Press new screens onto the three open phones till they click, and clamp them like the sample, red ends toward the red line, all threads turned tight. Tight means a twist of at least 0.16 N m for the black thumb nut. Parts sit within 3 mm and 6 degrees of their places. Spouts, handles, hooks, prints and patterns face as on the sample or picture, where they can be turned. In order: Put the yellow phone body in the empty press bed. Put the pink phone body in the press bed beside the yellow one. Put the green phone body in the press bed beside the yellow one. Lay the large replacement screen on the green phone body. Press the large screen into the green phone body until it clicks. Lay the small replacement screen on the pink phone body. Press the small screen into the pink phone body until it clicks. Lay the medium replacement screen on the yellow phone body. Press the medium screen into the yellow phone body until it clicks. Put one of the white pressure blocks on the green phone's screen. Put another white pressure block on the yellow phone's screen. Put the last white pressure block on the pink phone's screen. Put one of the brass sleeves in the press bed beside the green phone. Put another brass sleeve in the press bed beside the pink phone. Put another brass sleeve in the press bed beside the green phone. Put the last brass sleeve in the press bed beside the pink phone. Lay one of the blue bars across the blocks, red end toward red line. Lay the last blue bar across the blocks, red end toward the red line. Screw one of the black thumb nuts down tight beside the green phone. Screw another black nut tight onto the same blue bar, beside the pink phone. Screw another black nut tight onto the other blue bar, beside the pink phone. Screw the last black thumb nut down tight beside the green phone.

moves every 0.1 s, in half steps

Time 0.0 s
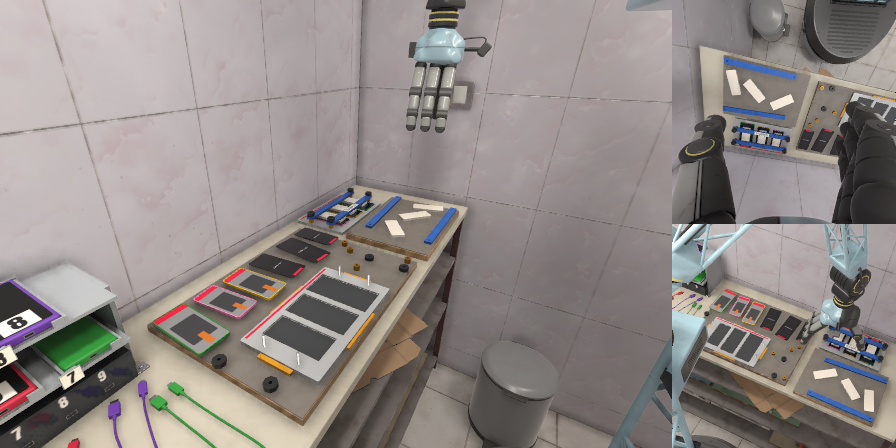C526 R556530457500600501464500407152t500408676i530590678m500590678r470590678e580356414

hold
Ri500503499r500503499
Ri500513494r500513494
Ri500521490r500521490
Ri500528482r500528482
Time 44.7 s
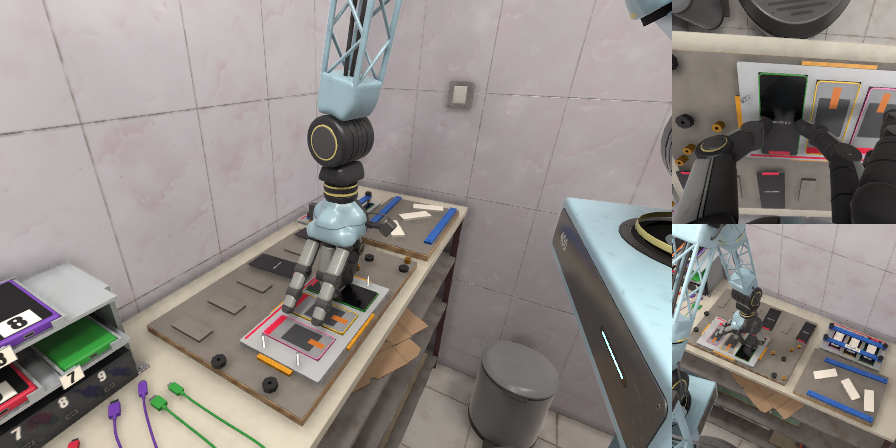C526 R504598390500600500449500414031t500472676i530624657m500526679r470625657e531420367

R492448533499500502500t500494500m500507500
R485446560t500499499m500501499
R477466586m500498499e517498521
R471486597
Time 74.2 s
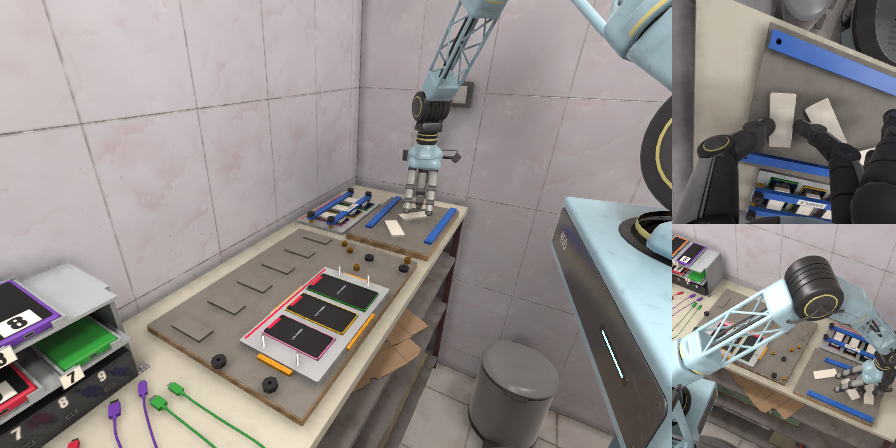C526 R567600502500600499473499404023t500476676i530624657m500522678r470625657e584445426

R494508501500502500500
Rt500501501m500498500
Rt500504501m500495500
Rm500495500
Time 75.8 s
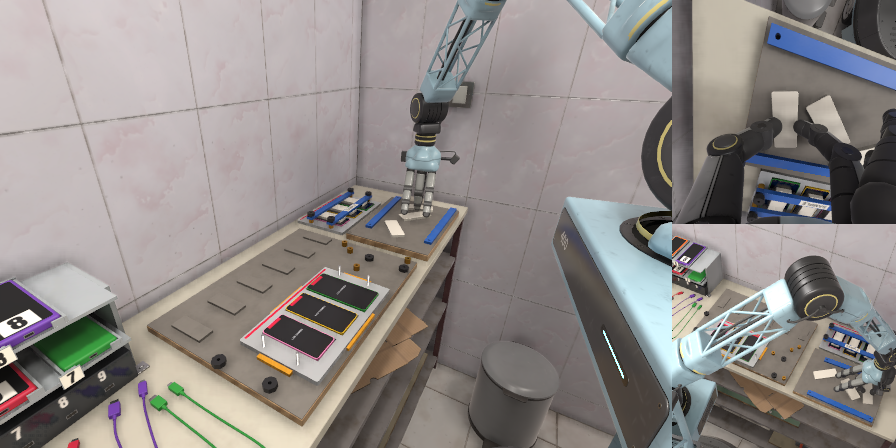C526 R566600502500600500472500404014t500485676i530624658m500523678r470623658e583446426

Rt500508497i500493506m500487496r500493506
Ri500492506r500492506
Ri500492506r500492506
Ri500492506r500492506
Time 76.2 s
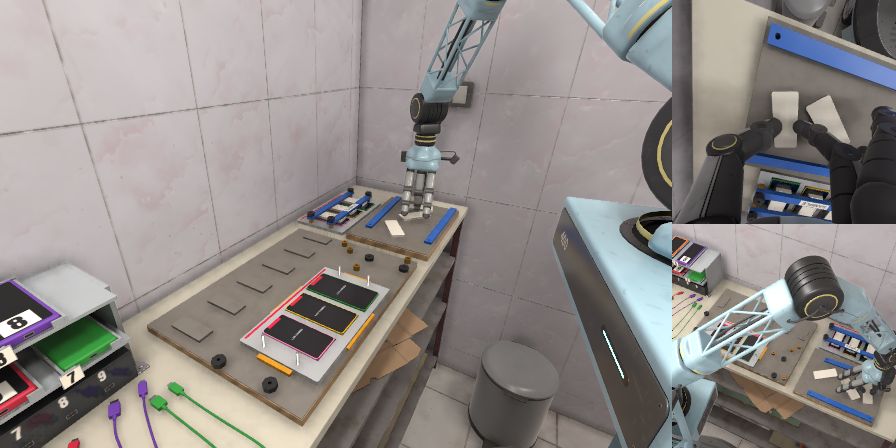C526 R566600502500600500472500404014t500485675i530615665m500522678r470614666e583446426

R501502498i500492505r500492505
R501484498i500492505r500492505
R497462493i500493504
R487438474500502500500i500492504r500493504
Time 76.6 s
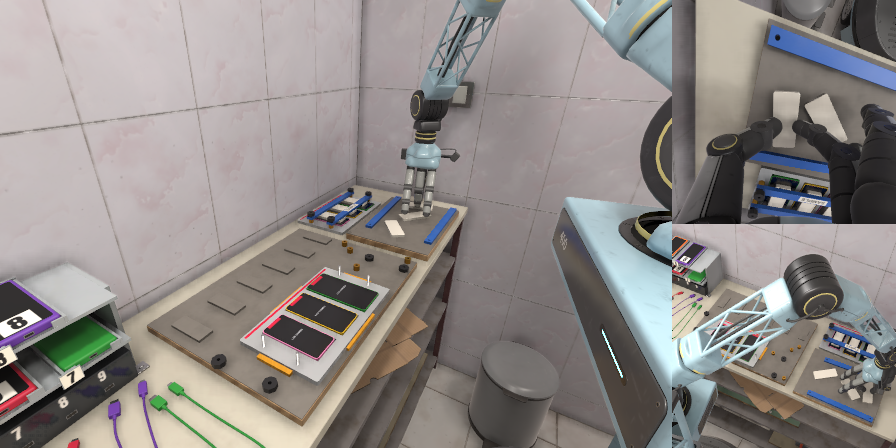C526 R566599502500600500472500404013t500486676i530606671m500522678r470606671e583443425

R472432446500504500500
R452452418500506500500i500494503
R443478397500508500500i500494503r500497501e458448441
R437496388498508499500e451456444
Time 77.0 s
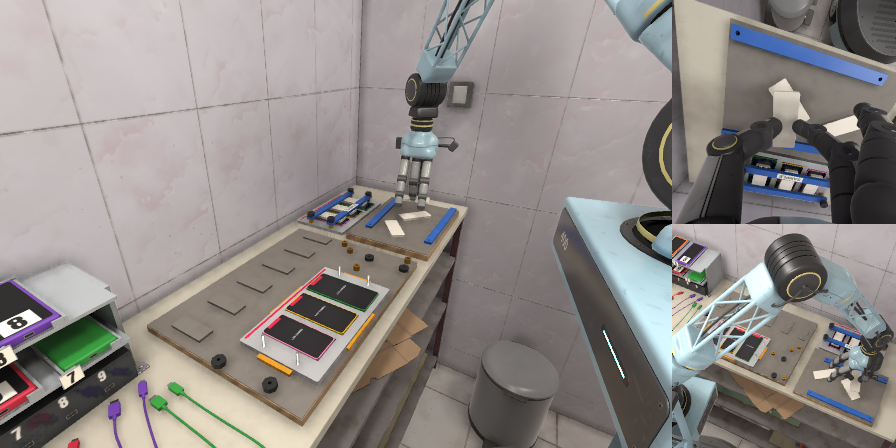C526 R558588486500600500468500405013t500485676i530598675m500522678r470600674e579431413

R438498386498508499500r500498501e454460446
R438498386497506501500r500496501e458464449
R437500388497506501500
R437500388500508500500
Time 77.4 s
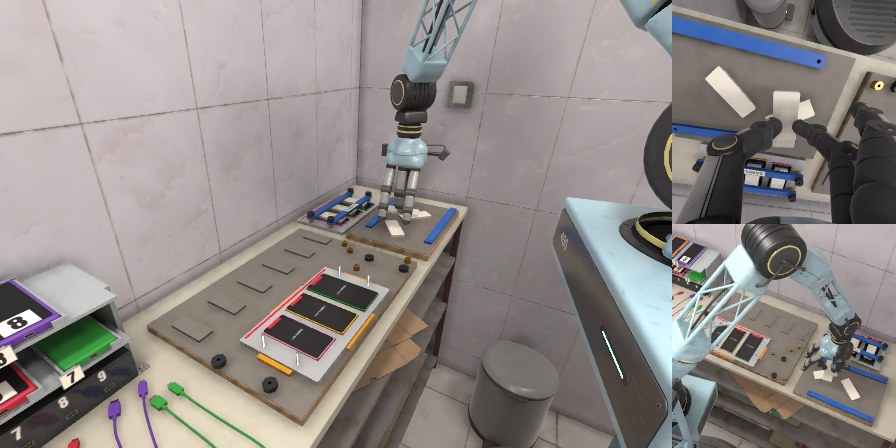C526 R545587463500600500463500407013t500485676i530595676m500522678r470595676e569423402

R438500386500508500500
R438498386498506499500
R437498388497506501500
R437500388497508501500
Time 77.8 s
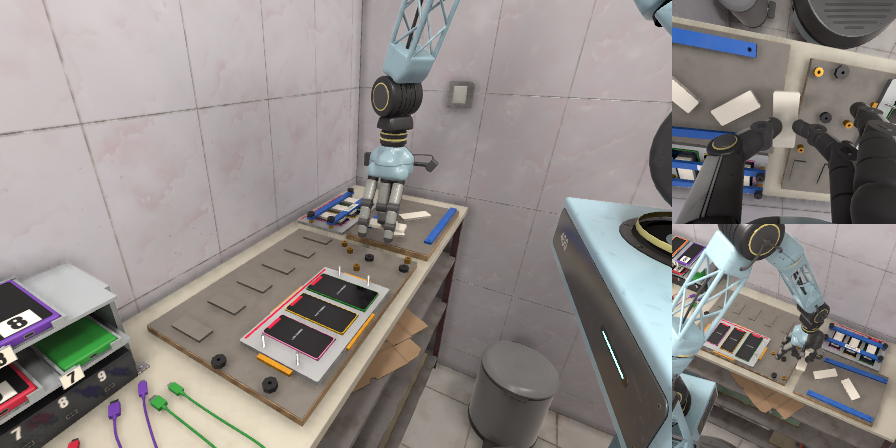C526 R532587440500600500458500409013t500485676i530595676m500522678r470594676e560418390

R437500388498508499500
R437500388498506499500e449484437
R437500388500506500500
R439498387499508502500
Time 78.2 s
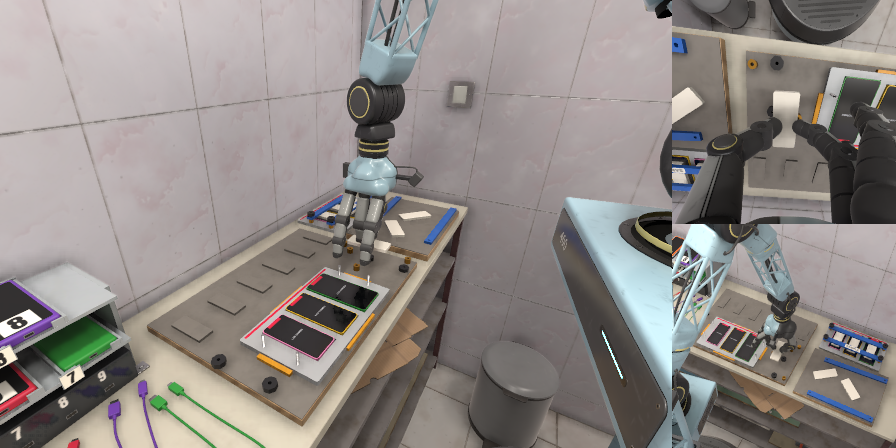C526 R520587419500600500454500411013t500485676i530595676m500522678r470594676e550414377

R438500389499508502500
R441506396500506500500
R449516406498504499500
R464528436
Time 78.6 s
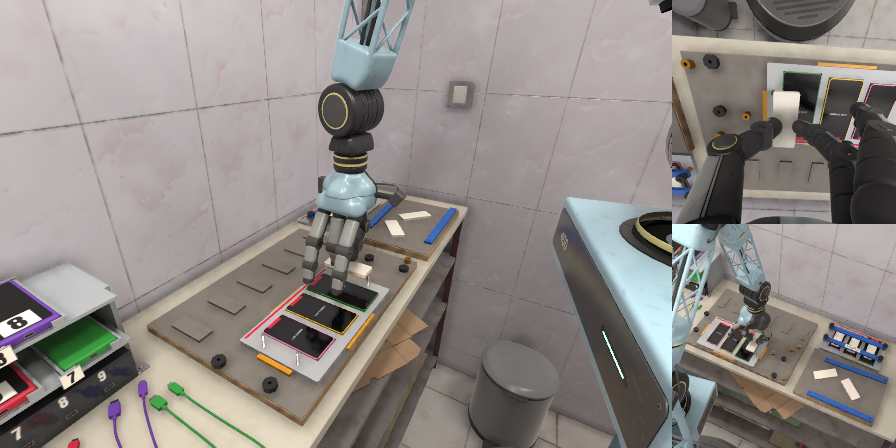C526 R508588397500600500449500414013t500485676i530595676m500522678r470594676e541413365

R482536466
R494526488
R498510496
hold
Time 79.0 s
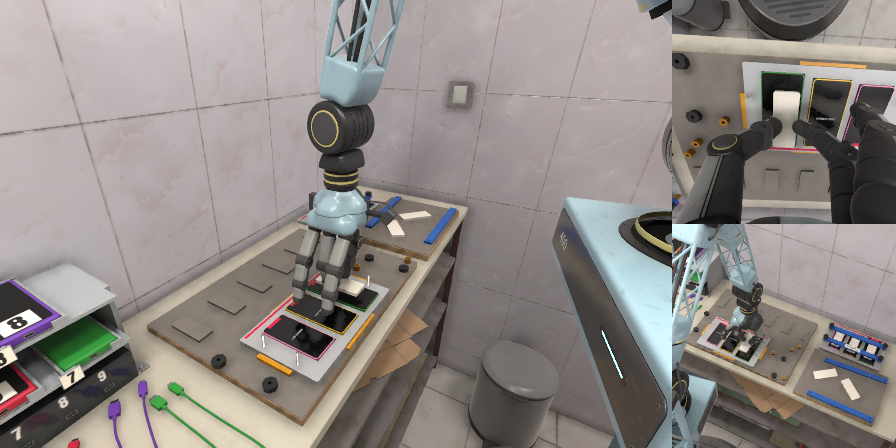C526 R504594390500600500449500414013t500485676i530595676m500522678r470594676e536417366

hold
R504508505
R504514508500502500500
R504516508
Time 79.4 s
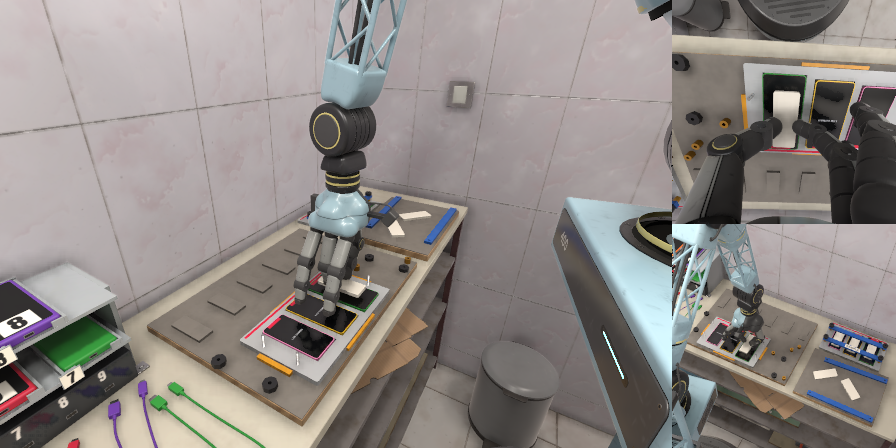C526 R505595391500600499449500414013t500485676i530595676m500522678r470594676e535418367

R501512506
R502508501
R500508500
Rt500503498i500507496m500491497r500508497
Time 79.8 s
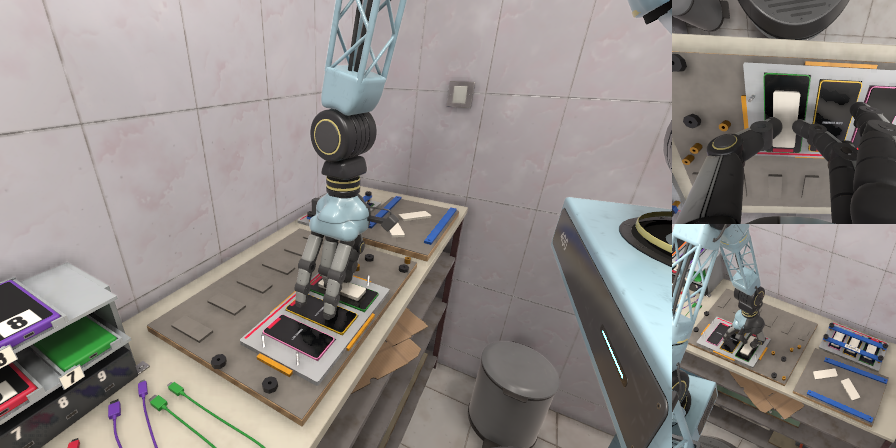C526 R505597392500600499448500414013t500485676i530595676m500522678r470594676e534419369

R500502500t500496499i500517491m500496499r500516491
Rt500491500i500528482m500499500r500522487
Rt500491500m500501500
Ri500512491r500513491
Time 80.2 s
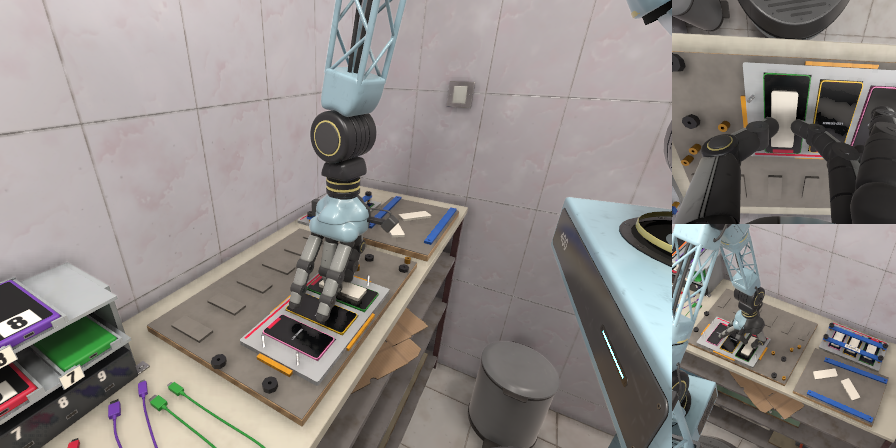C526 R505598392500600499448500414017t500479675i530619662m500520678r470614665e534419369

Ri500506495r500510493
Rt500499500r500508494
hold
hold
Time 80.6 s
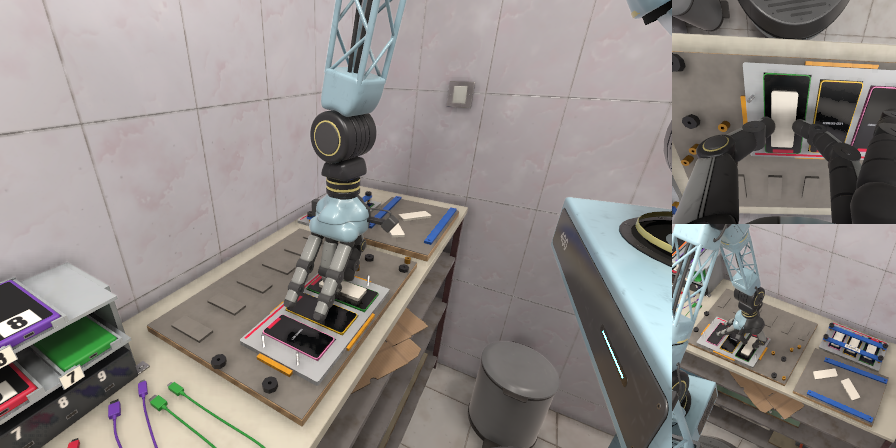C526 R505598392500600499448500414022t500476676i530623658m500521678r470625657e534419369

R501500503
R501500506
R501502506
R501504503
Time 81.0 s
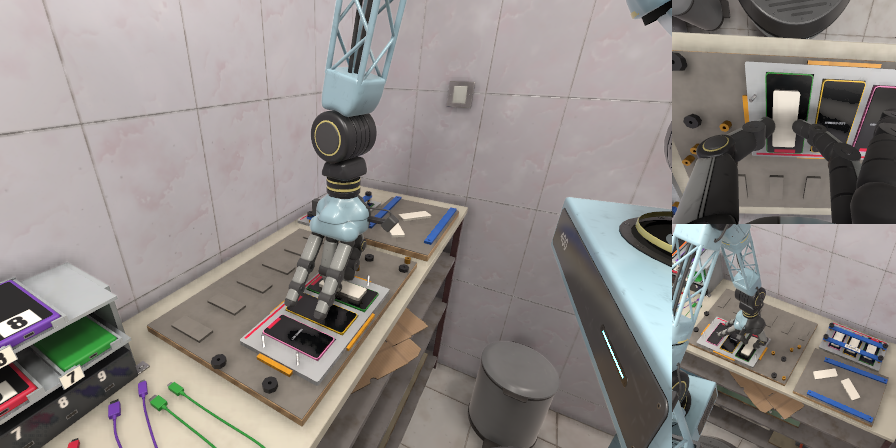C526 R505598392500600499448500414022t500476676i530623658m500522678r470624657e534419370

R500502500502500501500
hold
Rm500501501
Rt500501500m500500501
Rt500505500m500496500
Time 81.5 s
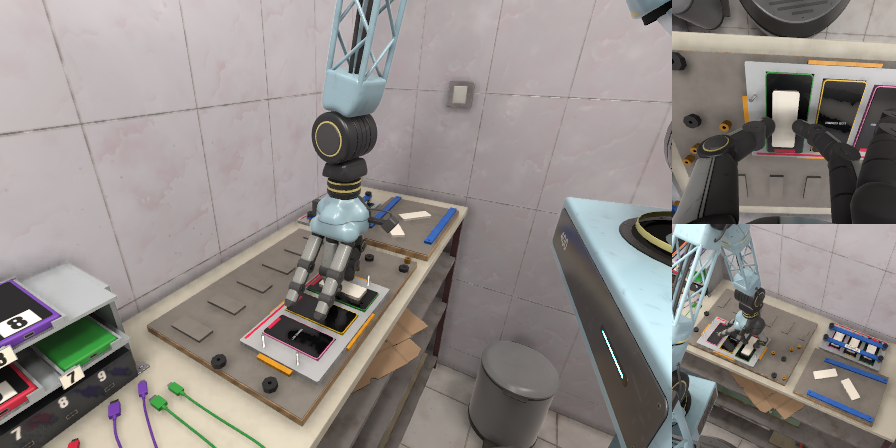C526 R505598392500600500448500414022t500476676i530623658m500521678r470624657e534419369

Rm500496500
Rm500495500
Rt500505500m500496500
Rt500505500m500495500
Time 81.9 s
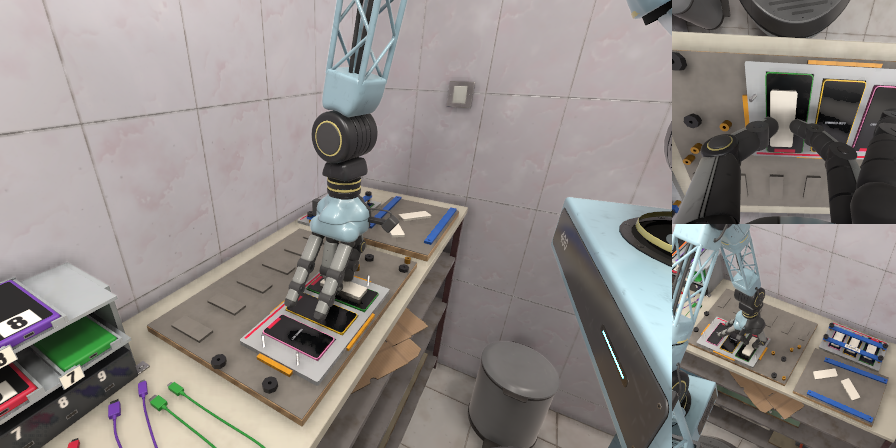C526 R505598392500600500448500414013t500481676i530623658m500517678r470624657e534419369

Rm500495500
Rt500501499m500498499
R500504500t500503498i500499500m500493497r500499501
Rt500506497i500496503m500489495r500495505
Rt500508497i500492507m500487495r500490508
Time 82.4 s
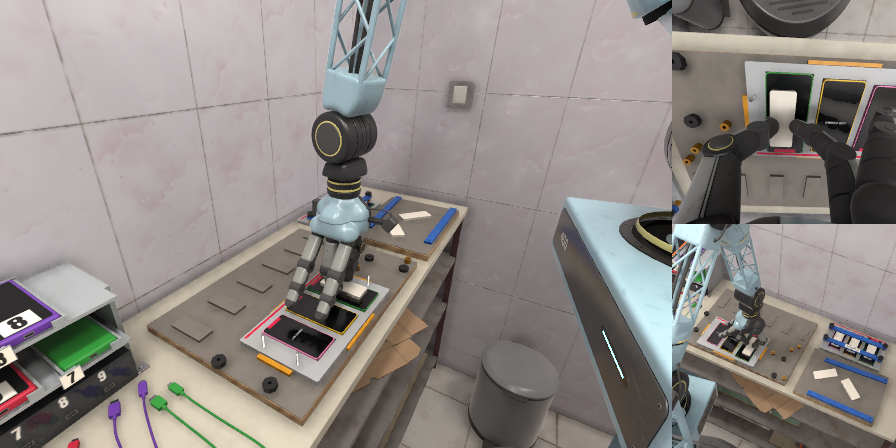C526 R505598392500600500448500414013t500481676i530620662m500517678r470623658e534419369

Ri500492506
Ri500494504r500492506
Ri500495504r500492506
Ri500493504r500492505
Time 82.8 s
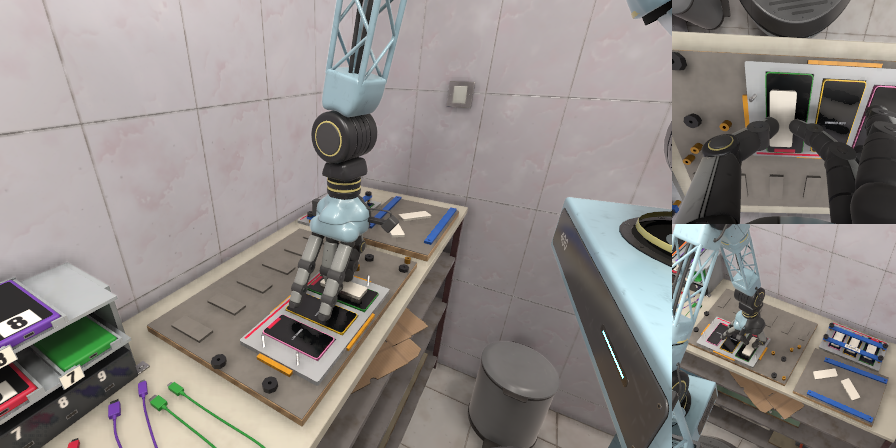C526 R505598392500600500448500414013t500481676i530611668m500517678r470613667e534419369

R500500500i500493504r500492505
R500492500i500495503r500493504
R499482497i500494503r500492504
R498478492
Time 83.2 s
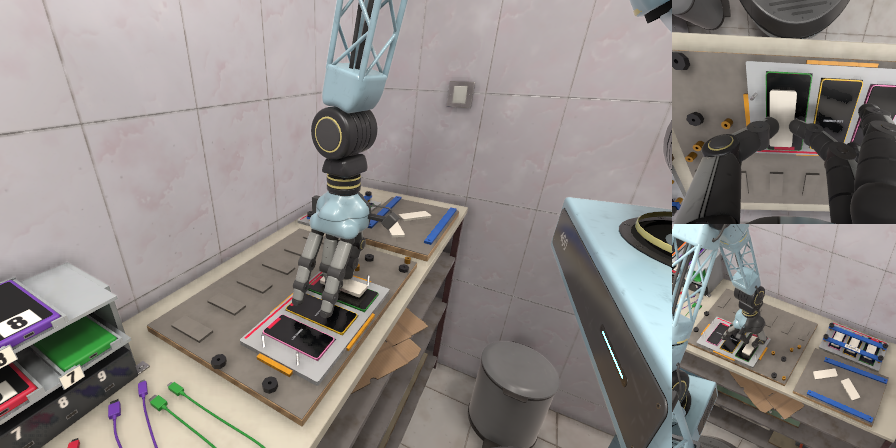C526 R505596392500600500448500414013t500481676i530603673m500517678r470602673e535418368

R495482487i500495502r500494503
R495490489i500495502r500494503
hold
Ri500496502
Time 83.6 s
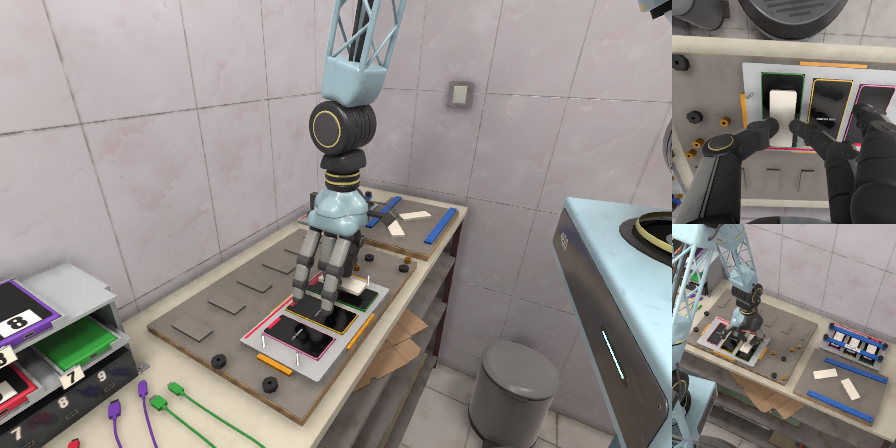C526 R504594390500600500448500414013t500481676i530597675m500517678r470596676e536416366

hold
hold
R499510502
R498520503
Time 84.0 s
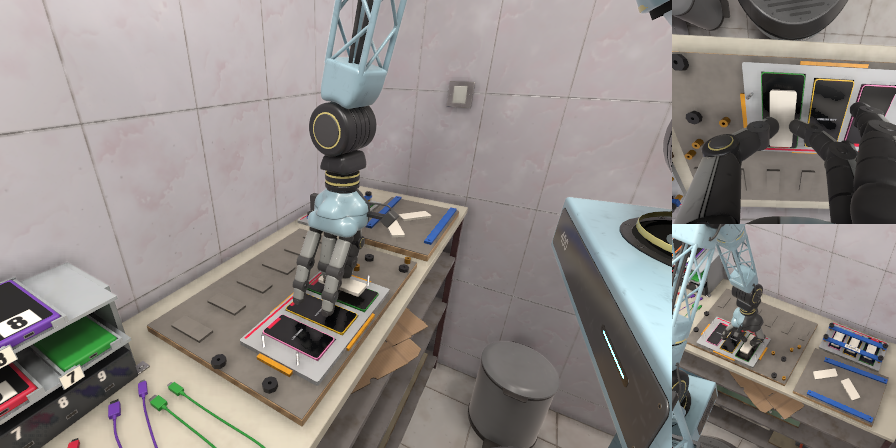C526 R504595391500600500448500414013t500481676i530595676m500517678r470595676e536417366

R498522503
R500512500m500488495
R501504498t500505498i500508496m500492497r500507496
Rt500499500i500517491m500499499r500517491
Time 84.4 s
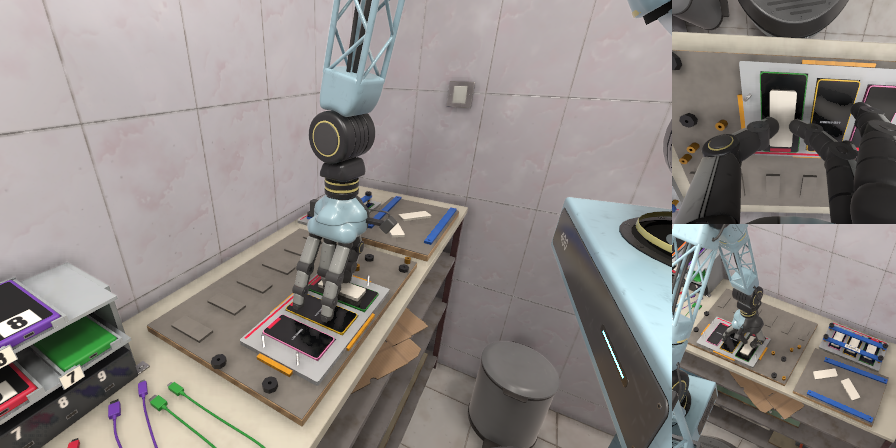C526 R504598391500600500448500414013t500481676i530598675m500517678r470598675e533419368

Rt500495500i500523486m500504500r500521487
Ri500520486m500505500r500519487
Rt500495500i500514490r500514490
Rt500498500i500509492r500510492
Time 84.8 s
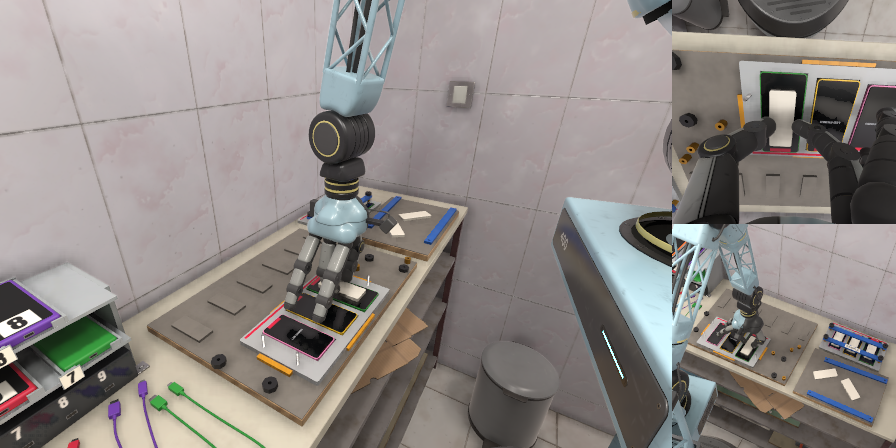C526 R504598391500600500448500414022t500476676i530621660m500521678r470620661e533419368

hold
Rr500503497
hold
hold
R504476508e515484486
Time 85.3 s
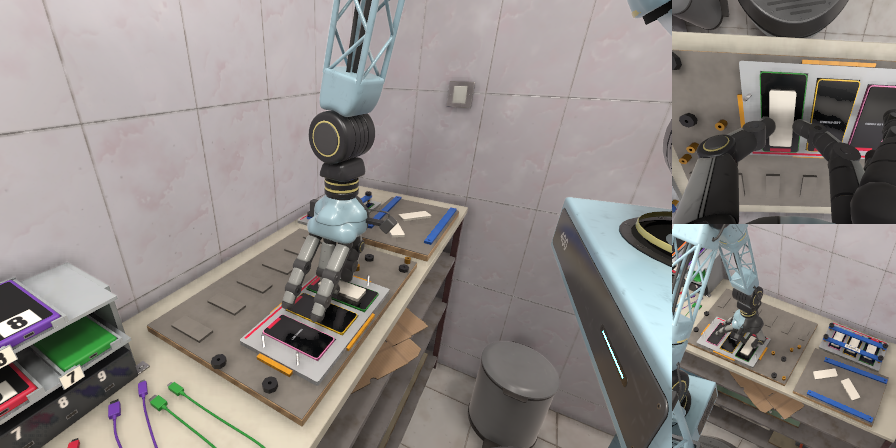C526 R504598391500600500448500414023t500476676i530624657m500522678r470624657e533419368

R510454517500502500500
R522452532500516500500
R531472551498532499500
R545488575498552499500
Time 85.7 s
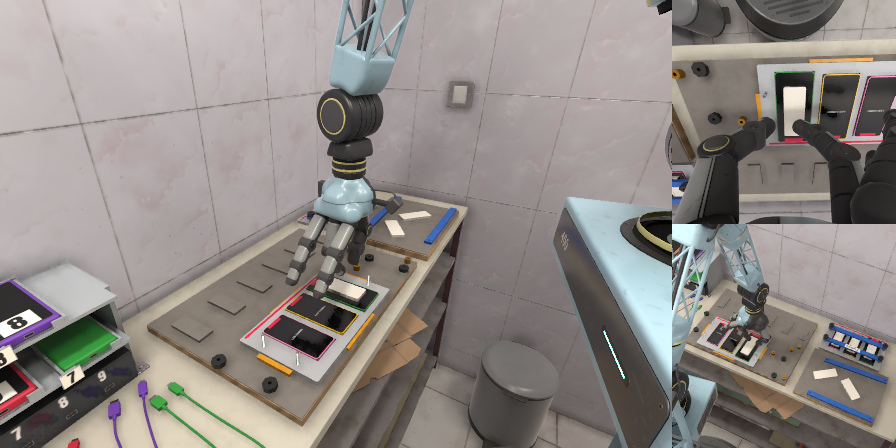C526 R508590397500600500439500421023t500476676i530624657m500522678r470625657e540414366

R559496594500566500500
R568498608501576498500
R570500617501580498500
R571500615501582498500e508518542
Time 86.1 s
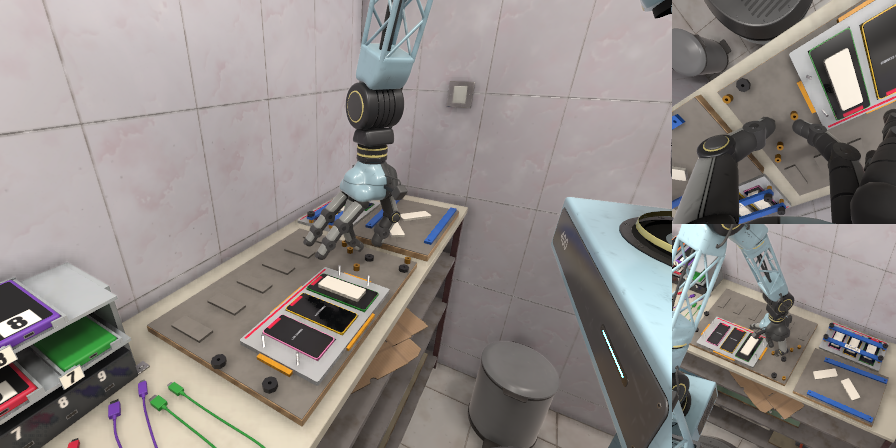C526 R521589418500600499408500461023t500476676i530624657m500522678r470625657e545416375

R571500615500582500500e505520542
R571500615501580498500
R570500617501580498500
R571500615501580498500
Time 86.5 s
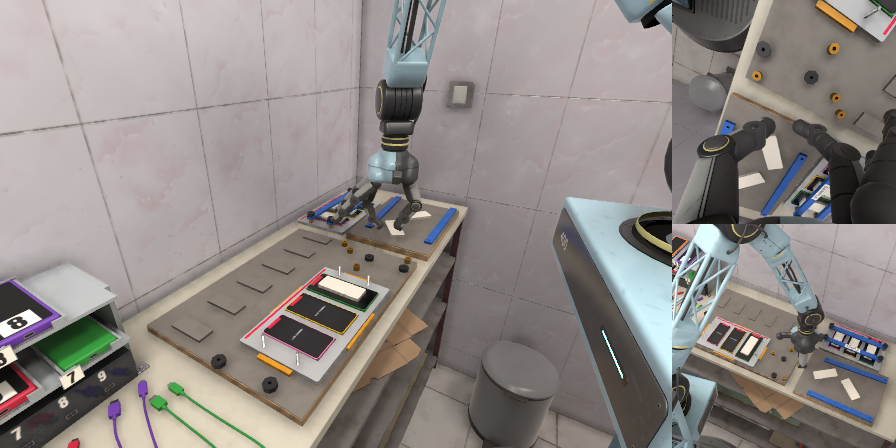C526 R535589442500600499402500519023t500476676i530625657m500522678r470625657e546421385

R573500616503582499500
R573500616503582499500
R571500615501580498500e486546551
R569502611501576498500e483552552
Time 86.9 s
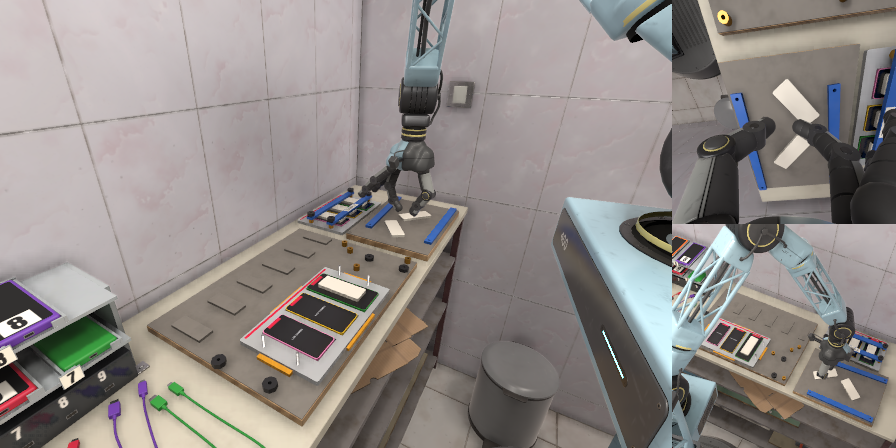C526 R551589466500600499429500570023t500476676i530624657m500522678r470625657e545429396

R562504604503572499500e487552550
R551506581503558499500
R538512561503542499500
R526526540500524500500
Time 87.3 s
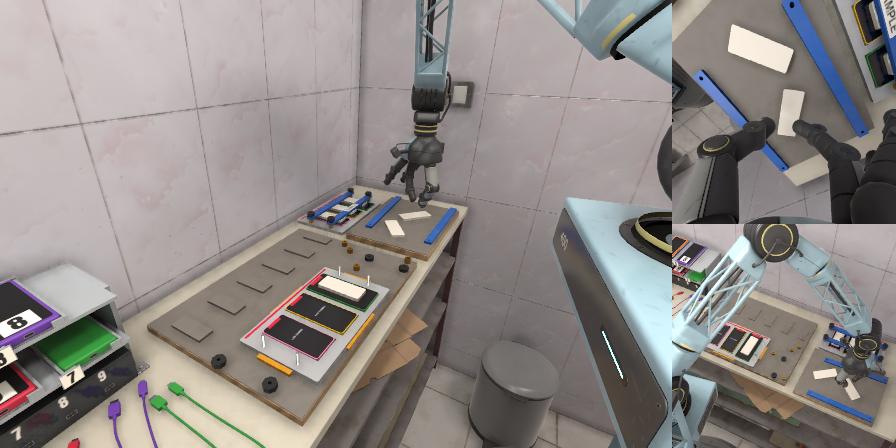C526 R561590484500600500465500594023t500476676i530625657m500522678r470625657e543439405

R518536527
R508526513
hold
R499500497503500499500
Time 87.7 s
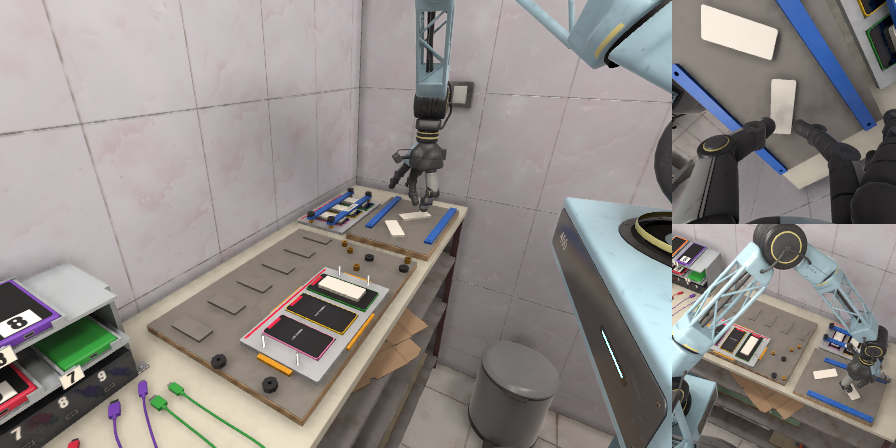C526 R564595487500600499469501595023t500476676i530625657m500522678r470625657e544443410

hold
R500500500
hold
hold
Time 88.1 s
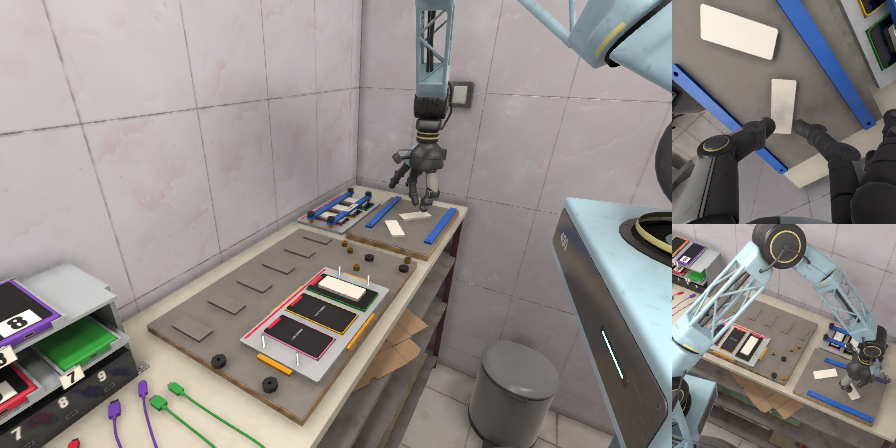C526 R564595487500600500469500595023t500476676i530625657m500522678r470625657e544443410

hold
R500498500
hold
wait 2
R506512502500502500500
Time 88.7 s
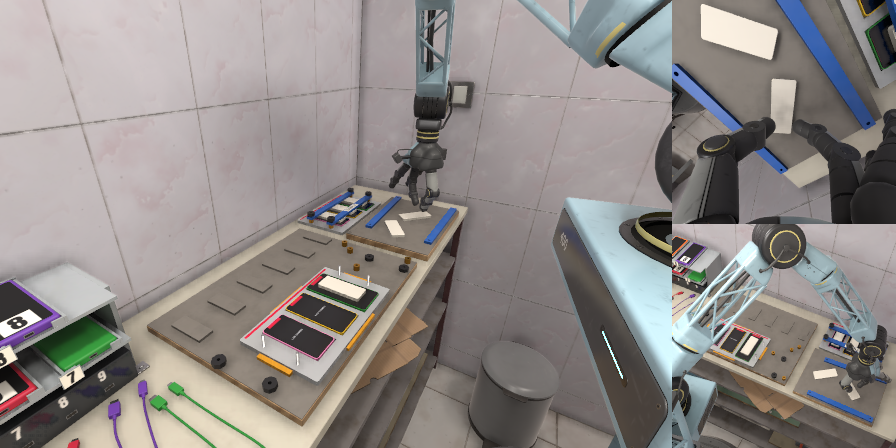C526 R564595487500600500469500595023t500476676i530625657m500522678r470625657e544443409

R510524502
R510530502500502500500
R506524502500502500500
R502514501
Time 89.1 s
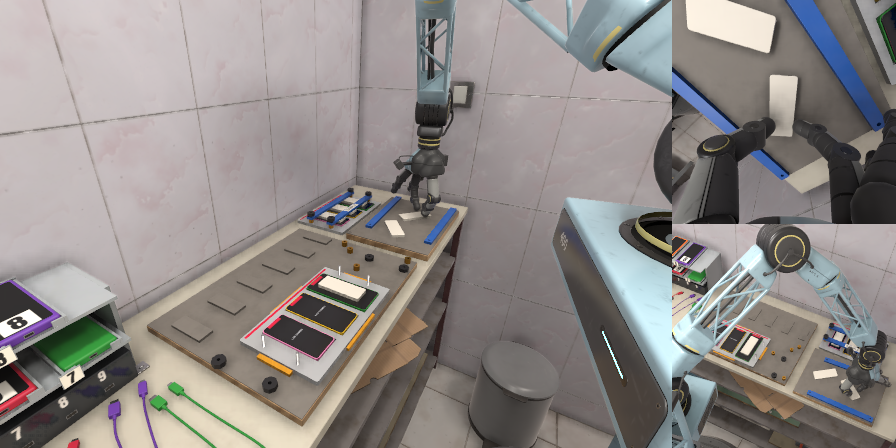C526 R565600488500600500470500595023t500476676i530625657m500522678r470625657e544446413

hold
hold
Rt500503500m500496500
Rt500505500m500495500
Rm500495500
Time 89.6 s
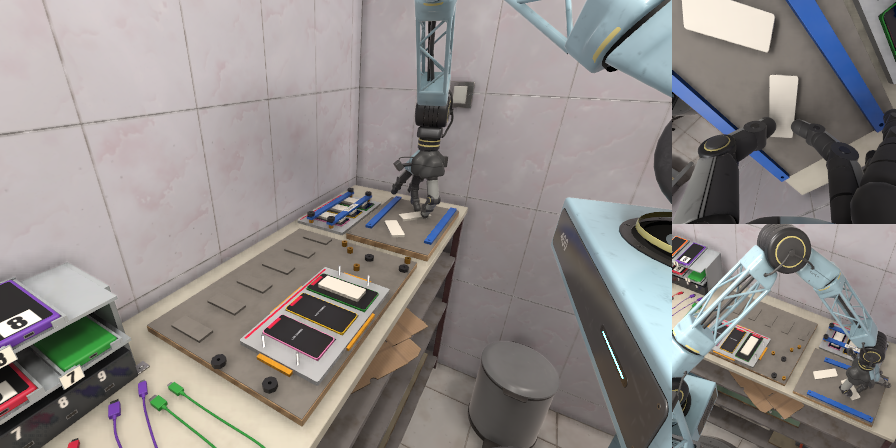C526 R565601488500600500471500596019t500477676i530625657m500520679r470625657e544446413

R500502500t500505500m500499500
Rt500506500
hold
Rt500507499
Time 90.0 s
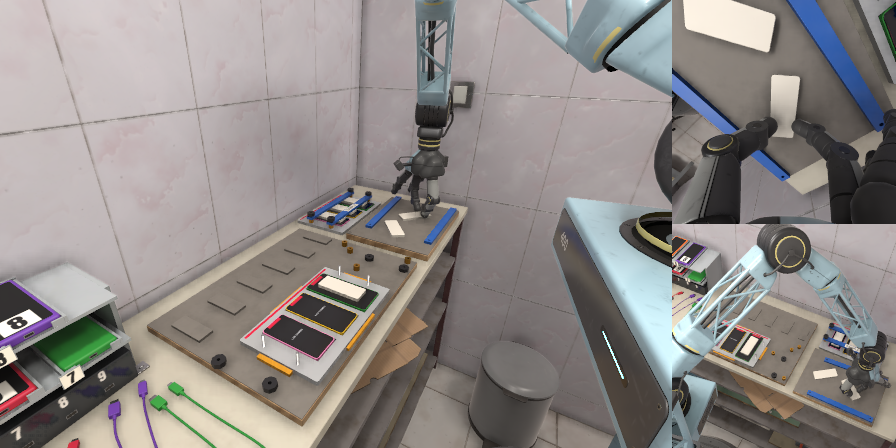C526 R566600488500600500471500596018t500479677i530625657m500521679r470625657e544446413

Rt500507499
Rt500507499
Rt500506499
Rt500504499i500499501m500494498r500499501
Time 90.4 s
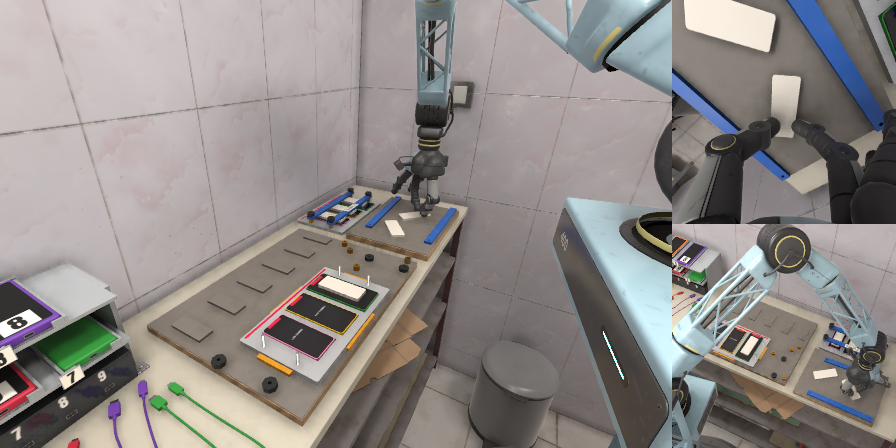C526 R566600488500600500471500596014t500483677i530625657m500521679r470625657e544446413

Rt500508496i500497503m500486495r500496504
Rt500513494i500494505m500479491r500493506
Rt500514494i500492506m500479491r500492506
Ri500492506m500479491r500492506
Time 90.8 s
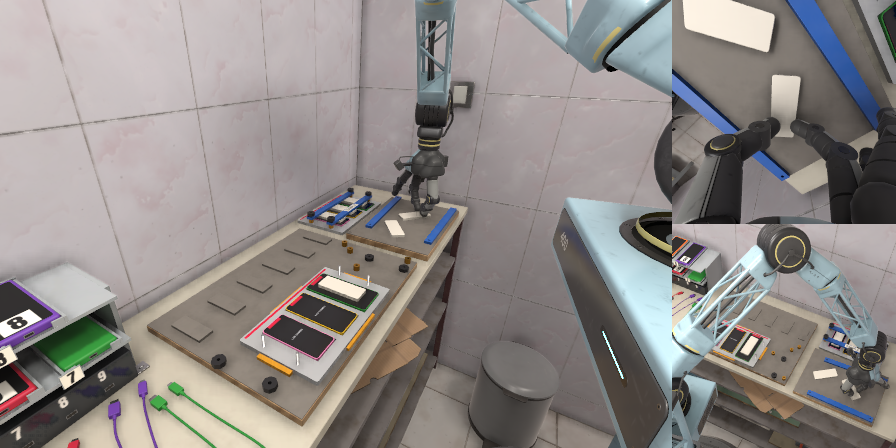C526 R566600488500600500471500596013t500483676i530618662m500519678r470617663e544446413

Ri500492506r500492506
Ri500492505r500492505
Ri500492505r500492505
Ri500492505r500492505
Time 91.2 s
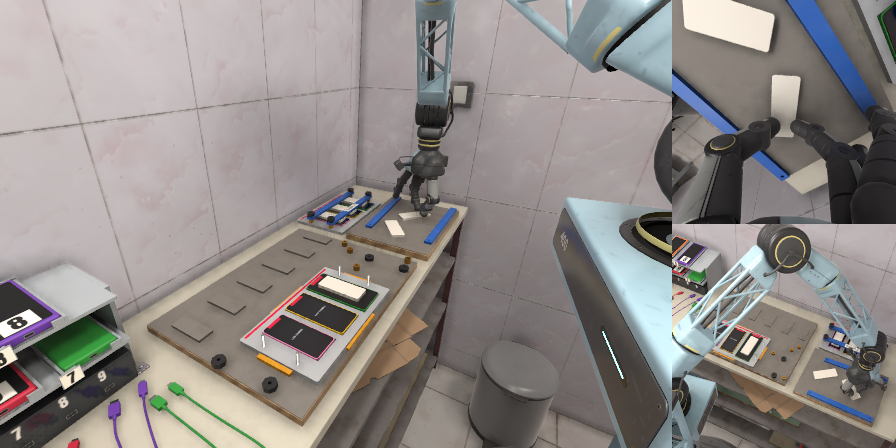C526 R565600488500600500471500596013t500483676i530609668m500519678r470608669e544446413

R498492499i500493504r500492505
R499470497i500494504r500492505
R490448483500504500500i500494504r500491504
R476432457500512500500i500494503r500492504e481448440
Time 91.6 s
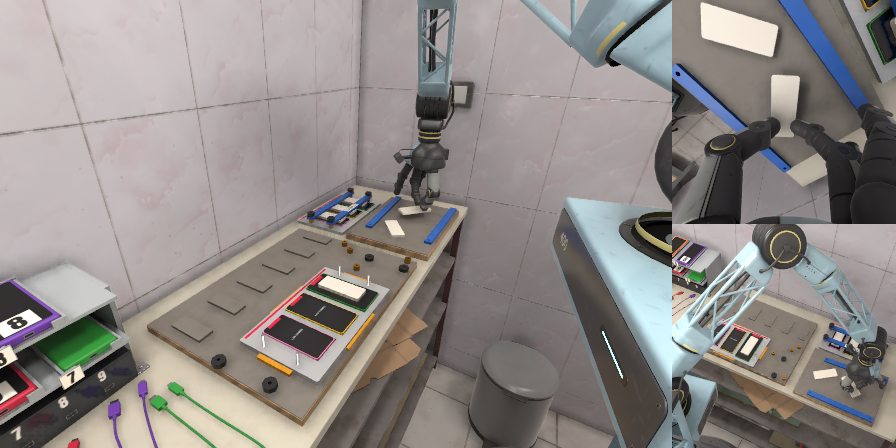C526 R564593486500600500472500596013t500483676i530602673m500519678r470598674e544442409

R456442426500518500500i500493504e468446424
R442468401500522500500e461450419
R436490389498524499500e458460420
R433500386498524499500e458466420
